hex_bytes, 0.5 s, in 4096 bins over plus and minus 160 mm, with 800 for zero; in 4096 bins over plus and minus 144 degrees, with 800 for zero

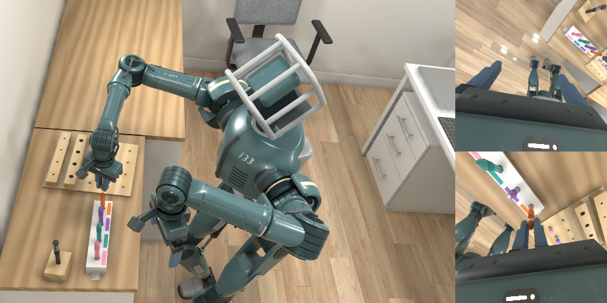R -160 1261 967, 0 100 0, -93 0 38, 12. L 39 978 612, 0 100 0, -42 0 91, 110. Base. Camera 1428, 14 72 68, 98 -19 0

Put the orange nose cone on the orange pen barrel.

7E87F88E9800800800FFF800800800800800800000800800800
